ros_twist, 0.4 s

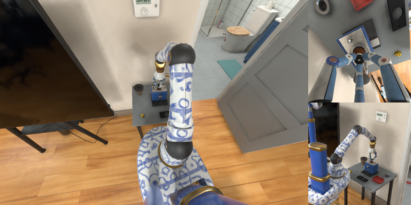R 564 -121 840, -1 0 -100, -38 93 0, 18, tips 0 -18 146, 15 7 146, -15 8 146. Base. Camera 7 127 1477, 53 -19 -83, -34 -94 0

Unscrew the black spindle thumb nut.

twist: {linear: {x: 0.001, y: -0.002, z: 0.001}, angular: {x: 0.01, y: 0.00, z: 2.00}}
gripper: {position: 0.005}
thumb: {thumb_x: 0.000, thumb_y: -0.040, thumb_z: 0.018}
index: {index_x: 0.041, index_y: 0.034, index_z: 0.026}
middle: {middle_x: -0.046, middle_y: 0.031, middle_z: 0.028}
cmd_vel: {linear: {x: 0.000, y: 0.000}, angular: {z: 0.000}}
